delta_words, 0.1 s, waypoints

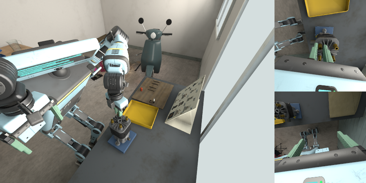R -291 358 205, 0 100 0, -33 0 -95, 110. L -96 524 410, 0 100 0, 73 0 -68, 18. Base. Camera 1484, 0 67 74, 100 0 0

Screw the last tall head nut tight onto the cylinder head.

R right 0 L down 1 tipaway 0 close 18 B500500500
